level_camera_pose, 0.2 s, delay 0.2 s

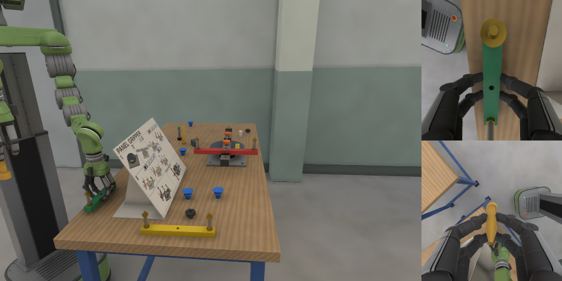R -596 276 711, 1 100 0, -75 1 67, 11, tips 19 -13 147, 18 13 147, -18 7 144, -18 -5 144. L -451 544 929, 0 100 0, 99 0 -15, 23, tips 18 19 146, 18 -20 146, -18 -20 146, -18 19 145. Base. Camera 572, -1 33 94, 100 2 0
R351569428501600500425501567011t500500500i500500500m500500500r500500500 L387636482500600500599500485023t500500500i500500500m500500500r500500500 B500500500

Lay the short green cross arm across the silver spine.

R351568427500600500420500560000t500509496i500485494m500494498r500505498 L388623481499600499599501514008t500475487i500537480m500536480r500465481
